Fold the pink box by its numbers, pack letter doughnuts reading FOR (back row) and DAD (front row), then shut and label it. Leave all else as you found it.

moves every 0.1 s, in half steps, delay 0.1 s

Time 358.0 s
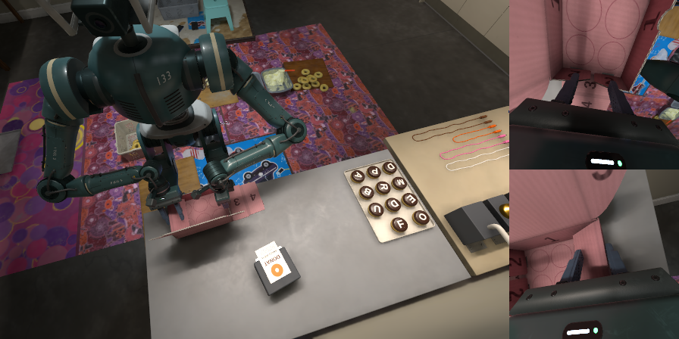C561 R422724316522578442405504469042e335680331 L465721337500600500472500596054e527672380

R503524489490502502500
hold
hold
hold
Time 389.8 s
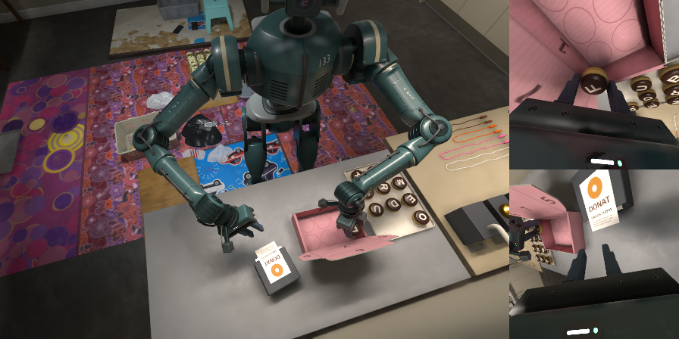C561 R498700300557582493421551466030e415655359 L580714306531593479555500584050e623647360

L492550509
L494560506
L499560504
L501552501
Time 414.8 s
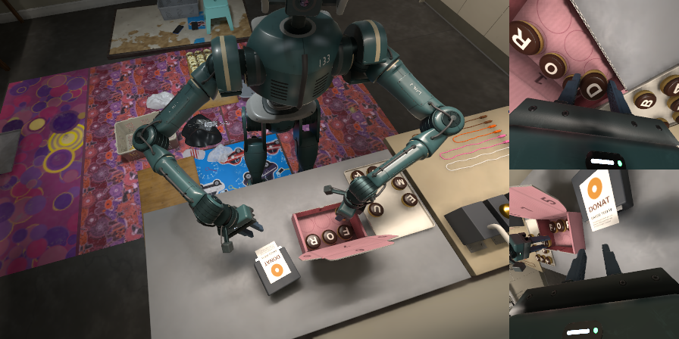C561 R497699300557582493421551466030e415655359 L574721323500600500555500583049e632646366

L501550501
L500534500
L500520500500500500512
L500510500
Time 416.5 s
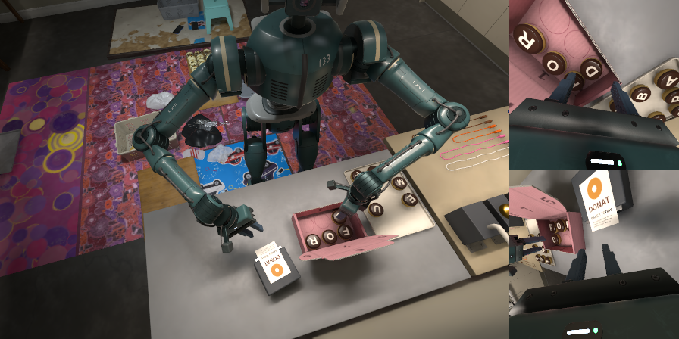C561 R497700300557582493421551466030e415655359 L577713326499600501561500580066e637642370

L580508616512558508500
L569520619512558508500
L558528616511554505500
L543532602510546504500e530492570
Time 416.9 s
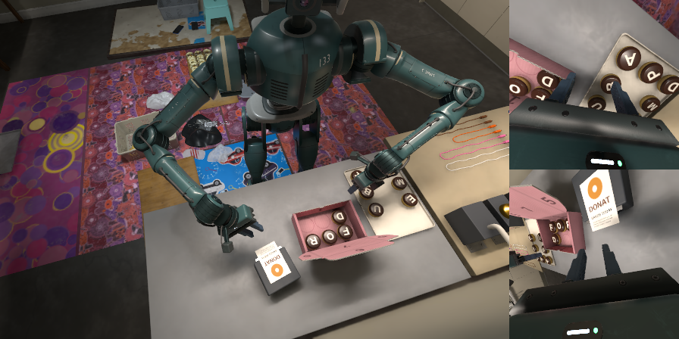C561 R497699300557582493421551466030e415655359 L593715350495600509587500549066e653640391

L529526577509534503500
L516516541504520501500
L506506514
hold
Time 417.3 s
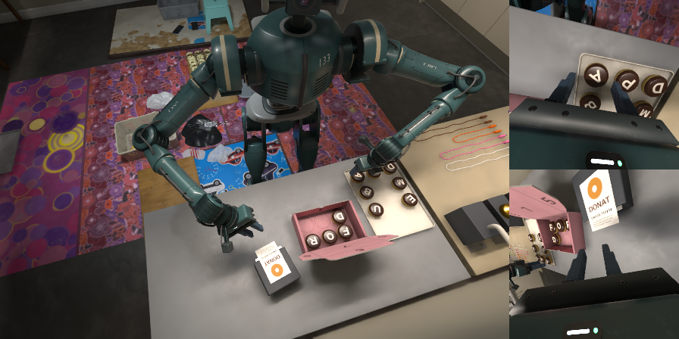C561 R497699300557582493421551466030e415654359 L600720366496599515597500525066e657639402

hold
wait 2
L500500497
hold
hold
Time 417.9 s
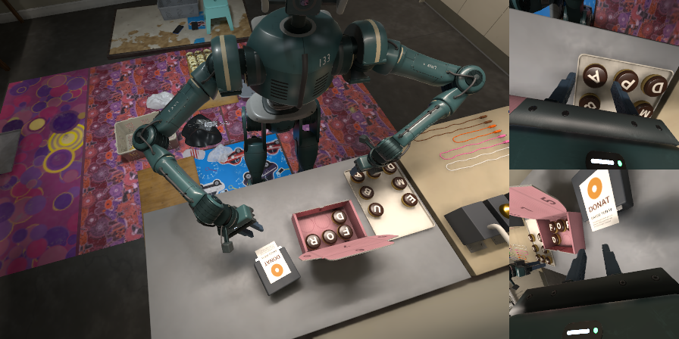C561 R497699300557582493421551466030e415654359 L601720366496599515597500525066e657639402

hold
L501514501
L503530503500498500500
L504544504
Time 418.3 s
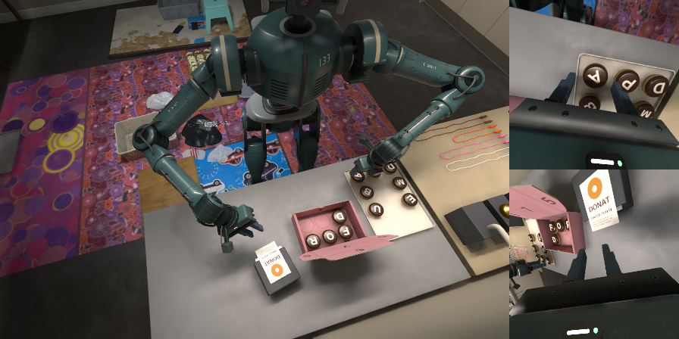C561 R497699300557582493421551465030e415654359 L601722366496599515597500525066e657639402

L504548504
L503540503
L500528500
L500514500
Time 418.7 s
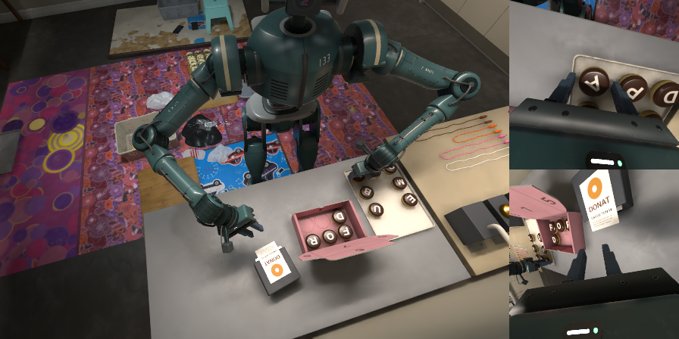C561 R497699300557582493421551466030e415654359 L601731366496599515597500526066e656643401

L500506500
hold
L500500500500500500483
hold
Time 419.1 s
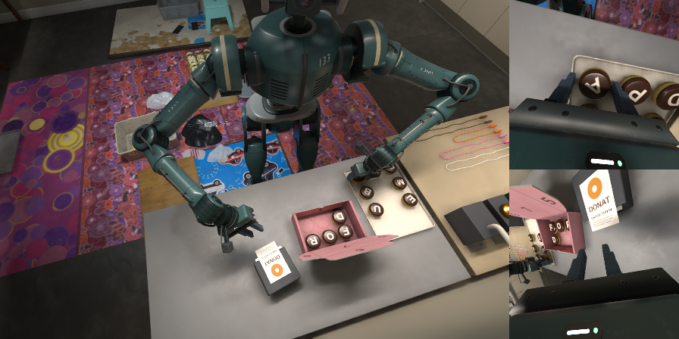C561 R497699300557582493421551466030e415654359 L601733367496599515597500526065e656644400

hold
hold
hold
L500498500500500500494
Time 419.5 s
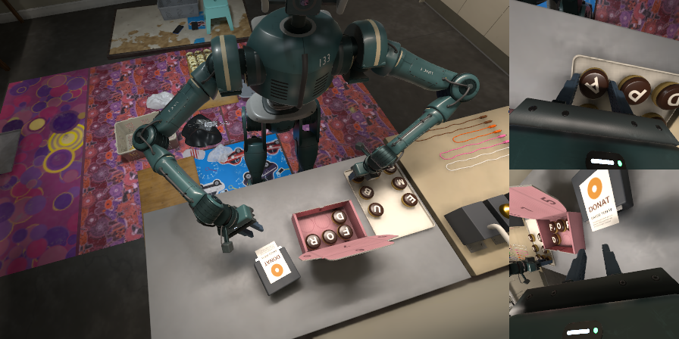C561 R497699300557582493421551466030e415654359 L601733367496599515597500526052e656644400

hold
L500500500
hold
L500500500500500500490
hold
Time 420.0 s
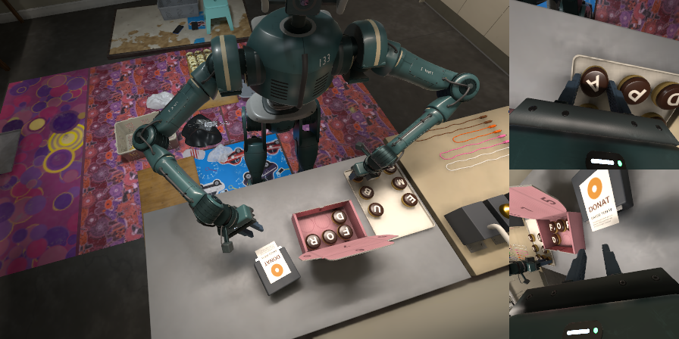C561 R497699300557582493421551466030e415654359 L601732367496599515597500526048e656643400

hold
L500500500500500500504
hold
hold
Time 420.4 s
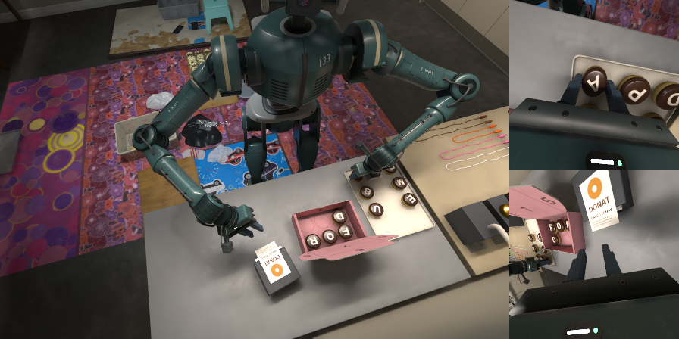C561 R497699300557582493421551466030e415654359 L601732367496599515597500526048e656643400

L500488500
L500470500500500500497
L497448492500502500500
L493432482500506500508
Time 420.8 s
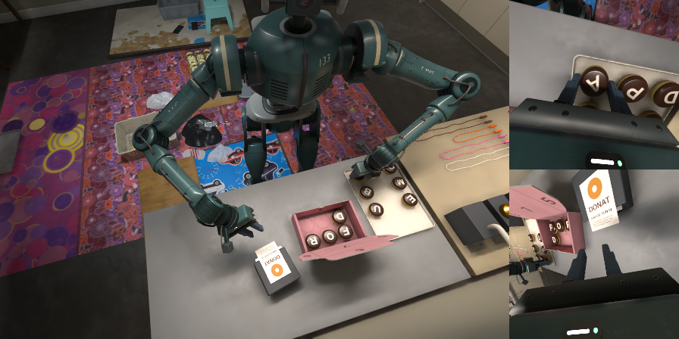C561 R497699300557582493421551466030e415654359 L601730366496599515597500526050e656642401

L479434450500518500500
L464448413500532500500
L447464394503540500500
L437478404500538500500e441498394
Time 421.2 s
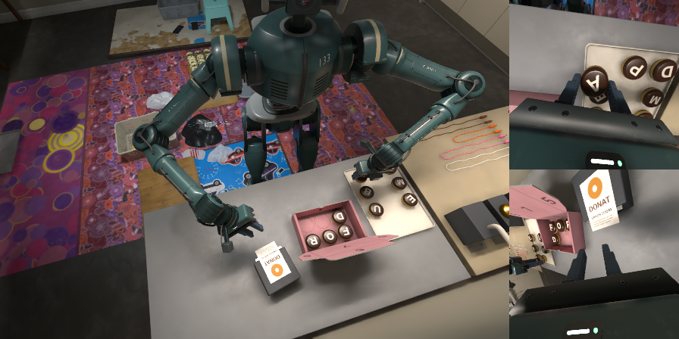C561 R497699300557582493421551465030e415654359 L597717356498599515599500513049e654640393

L456492444500524500500e460500437
Le485502481
hold
hold
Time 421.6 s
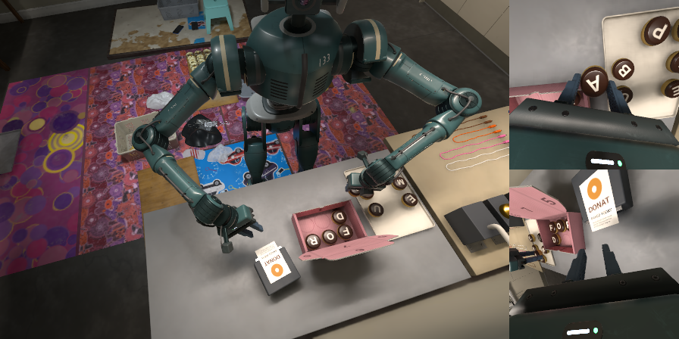C561 R497699300557582493421551466030e415654359 L588713343501599516600500494049e645640379

hold
L452500457500520500500
L405502414500542500500
L383502402500548500500
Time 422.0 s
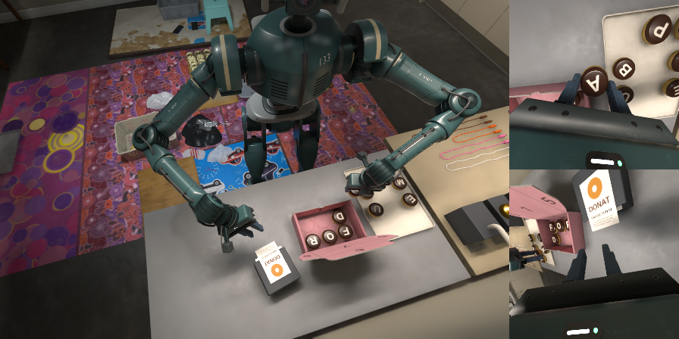C561 R498699300556582493421551465030e415654359 L585714341501599516599500490049e643640376

L393504415499542501500
L416504434497534500500
L439504450497526500500e427500461
L467502471499514501500e461494480
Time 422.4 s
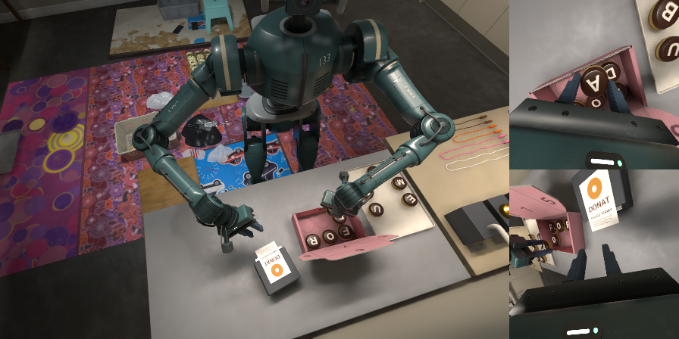C561 R497699300556582493421551466030e415654359 L563714323507599515592500460049e620643357

L488500489e487498493
hold
hold
hold
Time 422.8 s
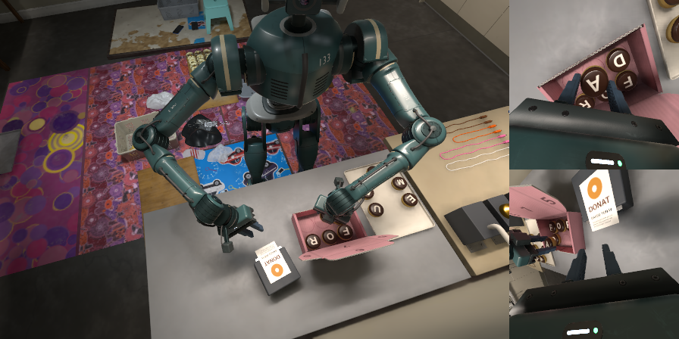C561 R498699300557582493421551466030e415654359 L559715319507599514589500454049e614643355

hold
hold
hold
L500500503
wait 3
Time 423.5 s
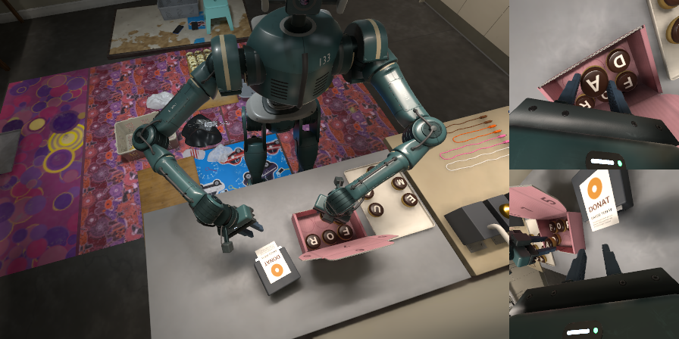C561 R497699300557582493421551466030e415654359 L559715320507599514589500454049e615643355

L503516500500492500500
L504534501500482500500
L503552503500484500500
L501560501499492499500
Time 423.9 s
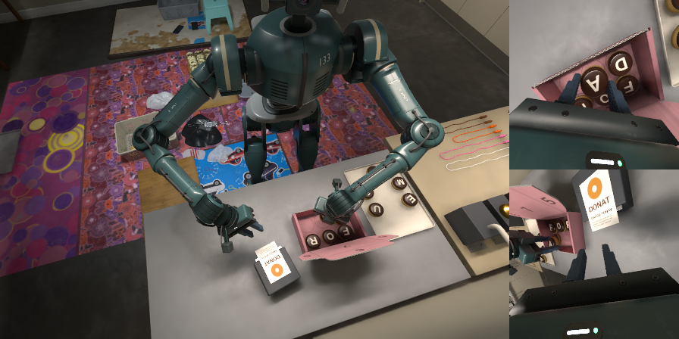C561 R497699300557582493421551466030e415654359 L559719320506599515592501461049e615645355

L500558500
L500550500500498500500
L500534500
L500522500500500500512
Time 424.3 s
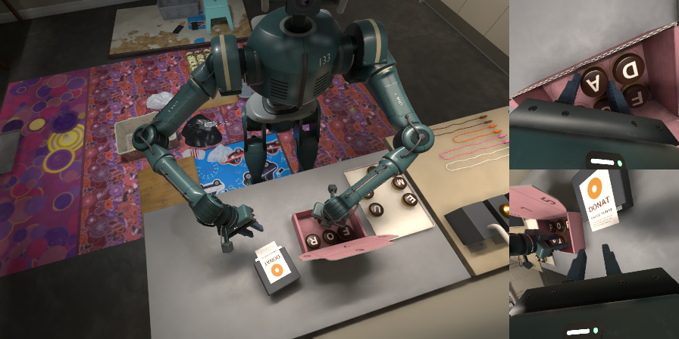C561 R497699300557582493421551466030e415654359 L560731320506599515593500464049e612651356

hold
L500504500
hold
hold
hold
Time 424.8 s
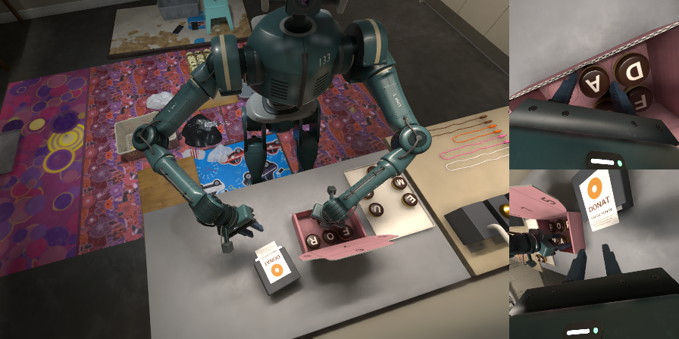C561 R497699300557582493421551466030e415654359 L560733320506599515593500464061e611653356

L500482500
L500464500
L500446500e514466494
L500436500
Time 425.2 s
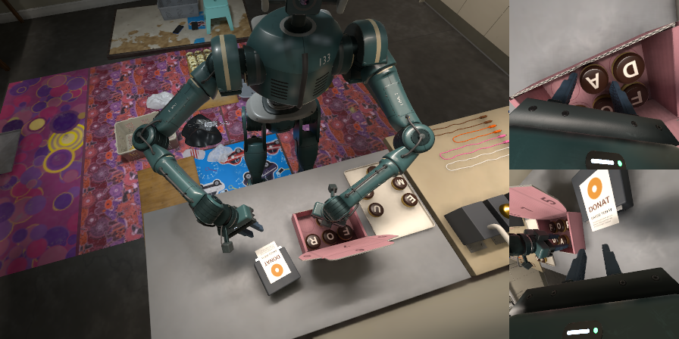C561 R497699300557582493421551466030e415654359 L560728320506599514593500463061e612651356

L501428499
L506432506500496500505
L539456532500476500500
L573484559500454500500
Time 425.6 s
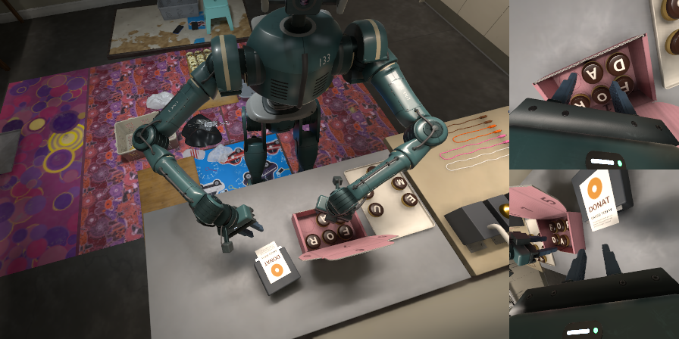C561 R497699300557582493421551466030e415654359 L561714321505599514594500466065e616644356

L592498574501444501500
L594500576501442501500e599492581
L594500576501442499500e594484590
L594500576501442499500
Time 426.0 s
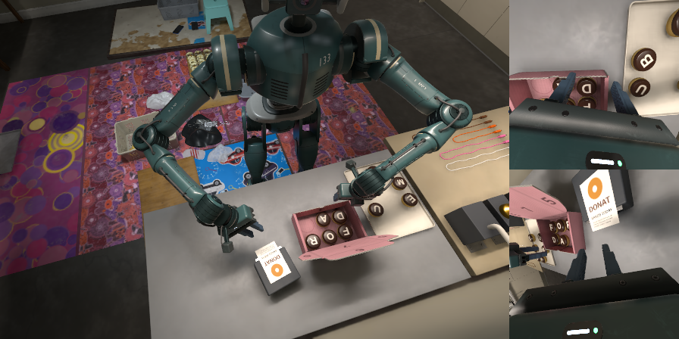C561 R497699300557582493421551466030e415654359 L580713336499599515600500506066e637642369

L592502574500442500500
L594506573500442500500
L594512573503442500500
L594514570503442500500
